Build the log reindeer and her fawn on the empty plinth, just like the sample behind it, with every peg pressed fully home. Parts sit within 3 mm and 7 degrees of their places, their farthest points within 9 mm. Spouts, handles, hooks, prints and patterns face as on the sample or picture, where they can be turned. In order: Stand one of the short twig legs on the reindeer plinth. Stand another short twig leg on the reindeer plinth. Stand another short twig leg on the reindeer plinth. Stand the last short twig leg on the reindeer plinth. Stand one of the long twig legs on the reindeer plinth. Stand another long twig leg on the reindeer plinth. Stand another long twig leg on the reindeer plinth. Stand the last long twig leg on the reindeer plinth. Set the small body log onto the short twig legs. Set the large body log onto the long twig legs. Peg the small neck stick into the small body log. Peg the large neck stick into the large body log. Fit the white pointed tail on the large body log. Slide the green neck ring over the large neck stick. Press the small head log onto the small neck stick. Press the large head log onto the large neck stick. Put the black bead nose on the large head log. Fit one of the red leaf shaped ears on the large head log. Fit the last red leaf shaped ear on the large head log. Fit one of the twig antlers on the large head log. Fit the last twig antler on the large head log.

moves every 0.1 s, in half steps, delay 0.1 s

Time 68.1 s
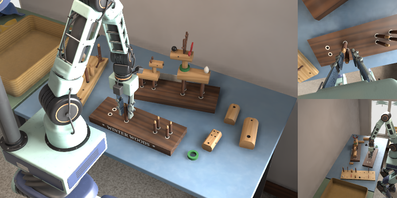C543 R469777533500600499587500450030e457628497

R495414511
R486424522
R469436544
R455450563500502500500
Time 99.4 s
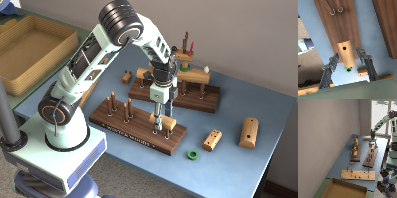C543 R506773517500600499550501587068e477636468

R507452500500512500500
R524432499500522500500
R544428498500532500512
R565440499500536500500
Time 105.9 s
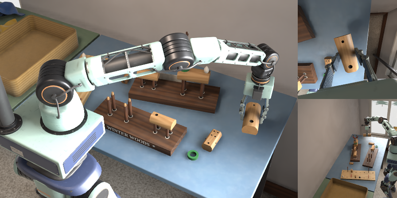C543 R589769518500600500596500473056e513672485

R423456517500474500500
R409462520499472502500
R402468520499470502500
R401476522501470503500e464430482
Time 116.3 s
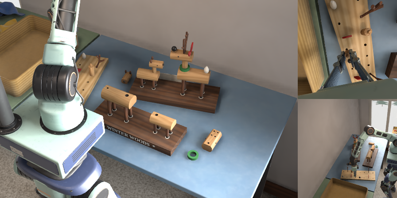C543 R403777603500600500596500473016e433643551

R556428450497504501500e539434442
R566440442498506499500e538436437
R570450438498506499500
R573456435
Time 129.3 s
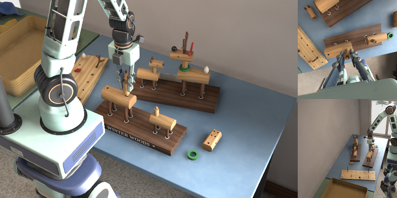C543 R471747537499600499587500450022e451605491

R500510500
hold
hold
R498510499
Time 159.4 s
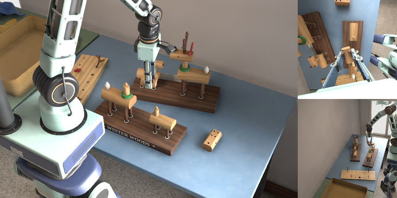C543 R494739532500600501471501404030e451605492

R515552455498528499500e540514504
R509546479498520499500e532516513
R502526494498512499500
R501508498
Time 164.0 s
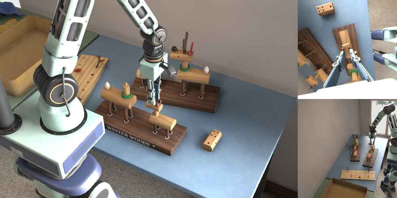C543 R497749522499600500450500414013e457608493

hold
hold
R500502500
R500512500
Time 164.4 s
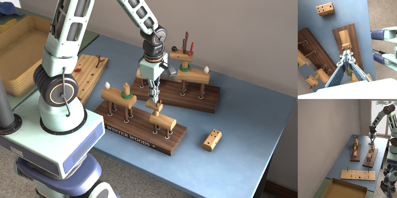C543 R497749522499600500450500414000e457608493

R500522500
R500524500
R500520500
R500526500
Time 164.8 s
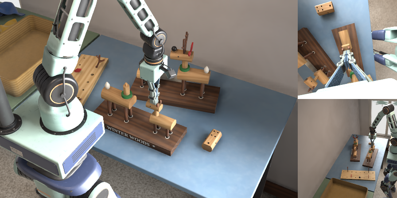C543 R497752522499600500450500414000e459609494

R500530500
R500532500
R500530500
R500520500
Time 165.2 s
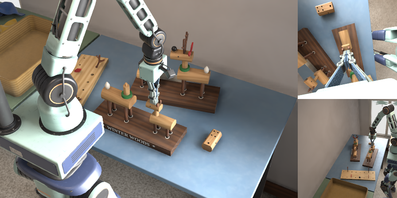C543 R497752522500600500450500414000e459609495

R500508500
R500498500
R500492500
R500492500
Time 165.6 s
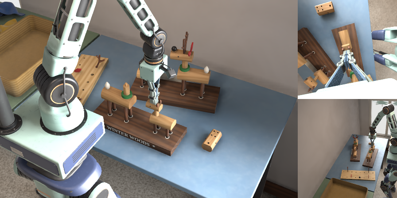C543 R497752522499600500450500414000e459609494

hold
hold
hold
R501478498500492500500
R507458497500484500500
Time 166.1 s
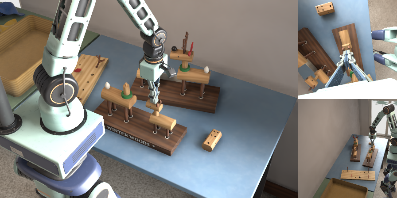C543 R497751522499600500450500414000e458608494

R524452496500476500500
R541458491500468500540
R557478489500464500540
R564496486500464500540
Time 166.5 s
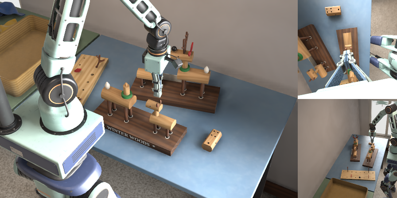C543 R502741521499600501466500406000e454606489

R565510487500464500540
R564518486498464499540
R564526486498464499536e558526495
R562530488500464500500
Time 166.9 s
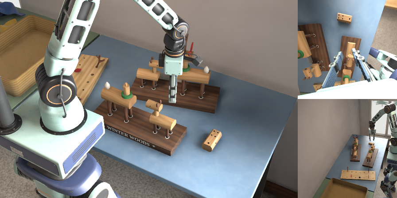C543 R516742519499600500493500400045e463610489

R560534488501464498500
R557536489501464498500
R554538490501464498500
R555540488501464498500
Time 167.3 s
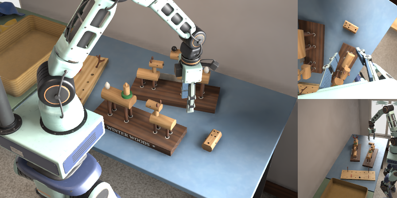C543 R529749516499600500520500402066e476617487

R553542489500466500500
R550546489498466499500
R547548490499464497500
R545550493501464498500
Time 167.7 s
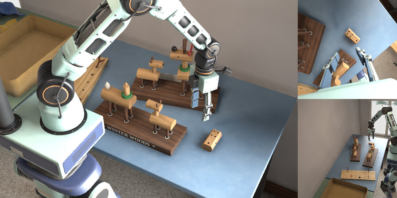C543 R540759514498600499545500411066e488626486

R540552493501464498500
R539556492501464498500
R533558493501464498500
R528558494500466500500
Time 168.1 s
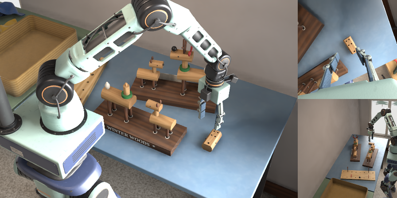C543 R550770512499600500569501427066e498637484

R518556497500470500500
R510550499499474497500
R506528499499484497500
hold
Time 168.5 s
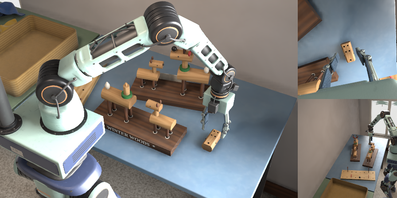C543 R554782511499600499583501445066e505647483

hold
R497500501
R497504501
R500520500
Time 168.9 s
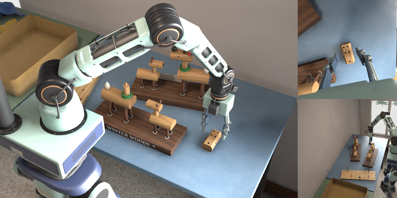C543 R554783511499600499585500447066e505648483

R500538500
R500542500
R500534500
R500518500501502498500
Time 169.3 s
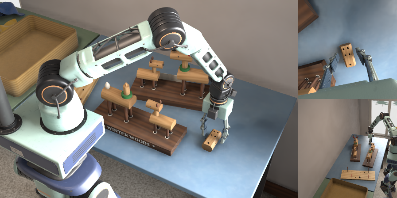C543 R554790511499600499585500447066e507652484

hold
R500500500
R502500501500500500460
R500500500500500500460
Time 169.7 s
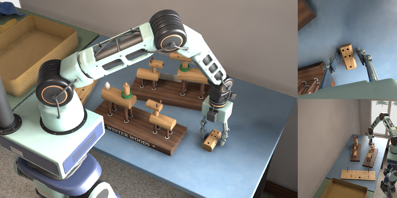C543 R554792511500600499584500446066e508654485

R500500500500500500460
R500500500500500500460
R500500500500500500460
R500500500500500500490
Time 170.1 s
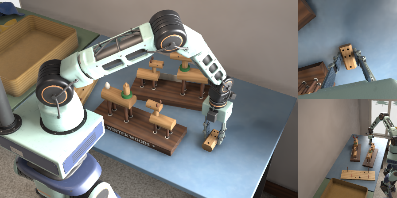C543 R554792511500600499584500446042e508654485

R500500500500500500490
R500500500500500500490
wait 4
R499476502500492500500
R496452502500484500500
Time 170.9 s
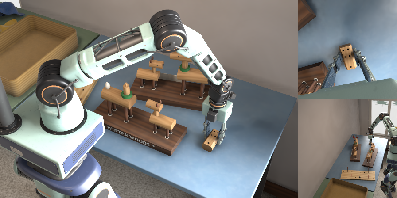C543 R554792511500600499585500447042e508654485

R485430505500476500500
R474422507499470502500
R464420512499466502500e466440476
R455422514501464503500e461440475
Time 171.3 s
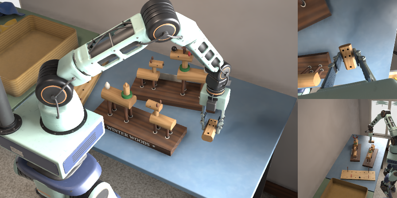C543 R550776513500600499593500465042e502643482

R450426515502464501500e456440484
R443428518499464502500e453442489
R439434520499464502500
R437438521499464502500
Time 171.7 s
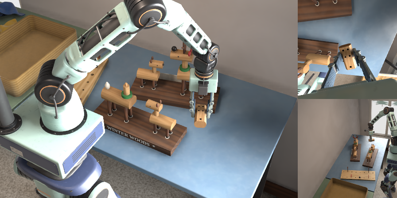C543 R538761516500600499600500491042e493630478

R435442520499464502500
R434442522501464503500
R433446523501466503500
R428450523499466502500
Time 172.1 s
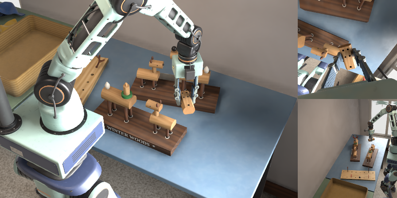C543 R524748520500600499598500518042e481619476

R426452523499464502500
R426454523499464502500
R426456523501464503500
R422458526501464503500
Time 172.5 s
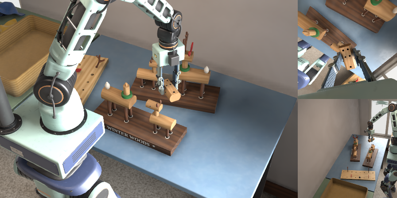C543 R508738525500600498590500544042e468610476

R421462527499466502500
R418468528499466502500
R416474527501464503500
R416482527501464503500
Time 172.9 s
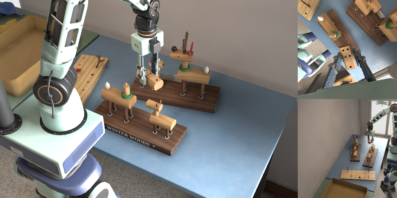C543 R490730531501600498575501566042e453604477

R422498526501466503500
R427514525501468503500
R451530516502474501500e522506502
R475538510502480501500e547510501
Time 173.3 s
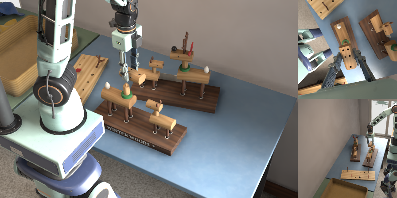C543 R474731536500600498556501583042e443601480

R492526505502490501500e535510501
Re513504501
R500500500500500500500
hold
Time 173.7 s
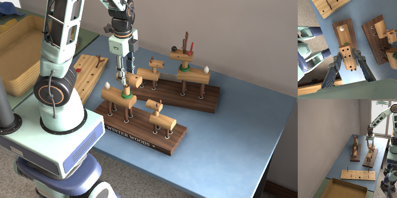C543 R472735536500600499550501586042e449603480

hold
R500504500
R500510500
R500514500
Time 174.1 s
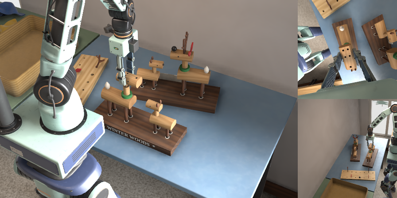C543 R472736536500600498550501586042e450603480

R500512500
R500510500
R500510500
hold
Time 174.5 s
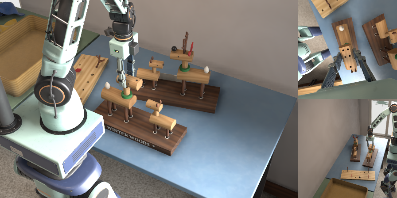C543 R472739536500600498550501586042e453604481

R500502500
hold
hold
R500508500
R500514500
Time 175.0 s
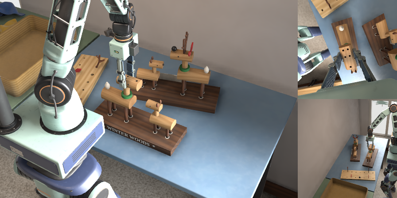C543 R472739536500600498550501586042e454604481

R500516500
R500516500
R500518500
R500522500
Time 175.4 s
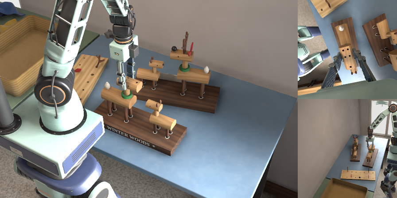C543 R472741536500600499550501586042e457605482

hold
hold
hold
R500508500
R498502499502500501524
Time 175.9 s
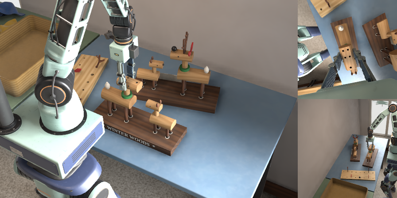C543 R472742536500600499550501586042e457606483

R498500499
hold
hold
hold
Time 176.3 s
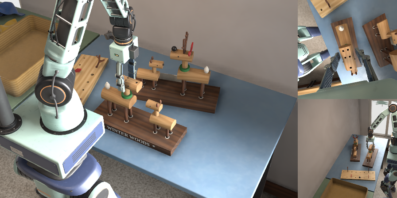C543 R472742536500600499550501587066e456605482

hold
R499482502
R499462502498500499500
R499454502
